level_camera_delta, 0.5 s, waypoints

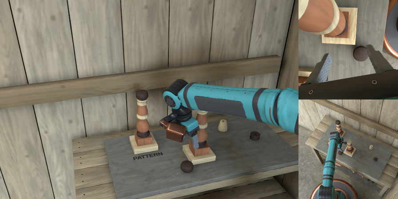R 143 687 936, 23 96 14, 50 0 -86, 74. Camera 1602, -1 48 88, 100 2 0

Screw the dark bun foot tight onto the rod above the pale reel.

R495564462485503527500
